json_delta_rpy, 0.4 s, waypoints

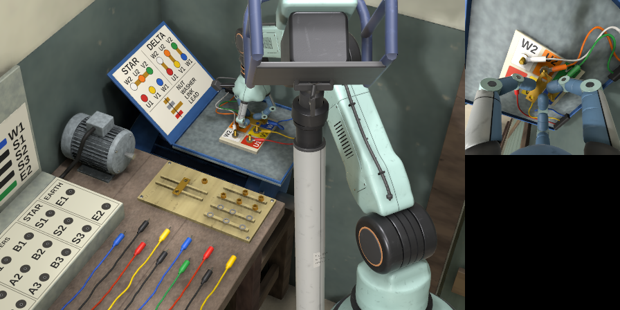R 578 43 41, 1 1 -100, 66 -75 0, 18, tips 0 -20 133, 12 9 131, -13 9 131. Base. Camera -847 685 1344, 68 -28 -67, -37 -93 2

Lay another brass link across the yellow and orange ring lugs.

{"arm": {"position": {"x": 2.5, "y": 1.0, "z": -8.4}, "grip": 0.02, "thumb": {"thumb_x": 0.0, "thumb_y": 3.8, "thumb_z": -2.1}, "index": {"index_x": -1.3, "index_y": -1.7, "index_z": -0.8}, "middle": {"middle_x": 1.4, "middle_y": -2.4, "middle_z": -1.0}}}
